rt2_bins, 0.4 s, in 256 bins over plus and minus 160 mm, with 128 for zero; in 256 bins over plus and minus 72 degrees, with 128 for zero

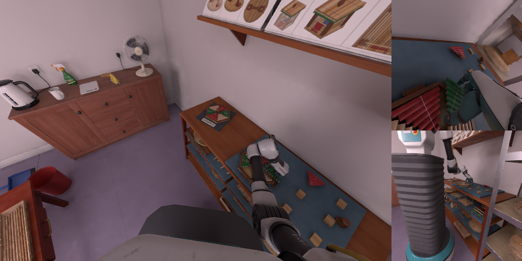R 427 -394 848, 0 0 -100, -34 -94 0, 55, tips 15 -1 124, 15 93 125, 6 45 63, -10 42 56, -22 42 51. Base. Camera 69 5 1559, 65 8 -76, 12 -99 0

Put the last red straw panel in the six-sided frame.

0 129 130 130 130 127 128 105 128 128 128 128 129 128 128 127 135 129 127 133 128 127 132 128 128 128
